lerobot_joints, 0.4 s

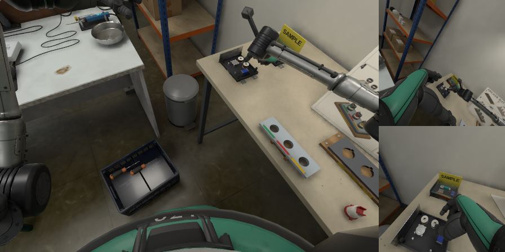R joints 52 44 -59 82 16 -71 119, 641 -326 58, 45 15 -88, 35 -94 2, 14, tips 15 26 124, 15 68 125, 6 44 72, -10 41 65, -22 39 58. L joints 37 13 -5 106 68 -80 47, 517 42 337, -20 -91 -36, -98 19 7, 96, tips 15 12 123, 21 -106 124, 4 -106 125, -13 -107 122, -28 -104 102. Torso joints 285. Base. Camera 106 -10 523, 50 -8 -86, -14 -99 1
{"right_j1.pos": 52.3, "right_j2.pos": 44.2, "right_j3.pos": -58.6, "right_j4.pos": 82.0, "right_j5.pos": 16.3, "right_j6.pos": -71.4, "right_j7.pos": 119.5, "right_grip.pos": 15, "right_thumb_x.pos": 15.2, "right_thumb_y.pos": 26.4, "right_thumb_z.pos": 124.2, "right_index_x.pos": 15.1, "right_index_y.pos": 67.5, "right_index_z.pos": 124.8, "right_middle_x.pos": 6.4, "right_middle_y.pos": 43.7, "right_middle_z.pos": 71.8, "right_ring_x.pos": -9.7, "right_ring_y.pos": 41.1, "right_ring_z.pos": 64.5, "right_little_x.pos": -21.7, "right_little_y.pos": 39.4, "right_little_z.pos": 58.5, "left_j1.pos": 37.3, "left_j2.pos": 13.4, "left_j3.pos": -4.9, "left_j4.pos": 106.3, "left_j5.pos": 68.5, "left_j6.pos": -80.2, "left_j7.pos": 47.3, "left_grip.pos": 100, "left_thumb_x.pos": 15.0, "left_thumb_y.pos": 12.0, "left_thumb_z.pos": 123.1, "left_index_x.pos": 21.1, "left_index_y.pos": -105.7, "left_index_z.pos": 124.2, "left_middle_x.pos": 4.0, "left_middle_y.pos": -106.2, "left_middle_z.pos": 125.3, "left_ring_x.pos": -12.6, "left_ring_y.pos": -106.9, "left_ring_z.pos": 121.5, "left_little_x.pos": -28.1, "left_little_y.pos": -104.4, "left_little_z.pos": 102.2, "t1.pos": 284.8, "forward.pos": 0.0, "left.pos": 0.0, "turn_left.pos": 0.0}

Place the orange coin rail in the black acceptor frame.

{"right_j1.pos": 51.8, "right_j2.pos": 46.8, "right_j3.pos": -57.8, "right_j4.pos": 86.2, "right_j5.pos": 17.6, "right_j6.pos": -73.3, "right_j7.pos": 119.3, "right_grip.pos": 16, "right_thumb_x.pos": 15.4, "right_thumb_y.pos": 26.1, "right_thumb_z.pos": 124.2, "right_index_x.pos": 15.3, "right_index_y.pos": 67.0, "right_index_z.pos": 124.8, "right_middle_x.pos": 6.4, "right_middle_y.pos": 43.6, "right_middle_z.pos": 74.7, "right_ring_x.pos": -9.7, "right_ring_y.pos": 40.1, "right_ring_z.pos": 65.5, "right_little_x.pos": -20.7, "right_little_y.pos": 39.4, "right_little_z.pos": 59.3, "left_j1.pos": 37.3, "left_j2.pos": 13.4, "left_j3.pos": -4.9, "left_j4.pos": 106.3, "left_j5.pos": 68.4, "left_j6.pos": -80.2, "left_j7.pos": 47.4, "left_grip.pos": 100, "left_thumb_x.pos": 15.0, "left_thumb_y.pos": 12.0, "left_thumb_z.pos": 123.1, "left_index_x.pos": 21.1, "left_index_y.pos": -105.6, "left_index_z.pos": 124.2, "left_middle_x.pos": 4.0, "left_middle_y.pos": -106.2, "left_middle_z.pos": 125.3, "left_ring_x.pos": -12.6, "left_ring_y.pos": -106.9, "left_ring_z.pos": 121.5, "left_little_x.pos": -28.1, "left_little_y.pos": -104.4, "left_little_z.pos": 102.2, "t1.pos": 284.7, "forward.pos": 0.0, "left.pos": 0.0, "turn_left.pos": 0.0}
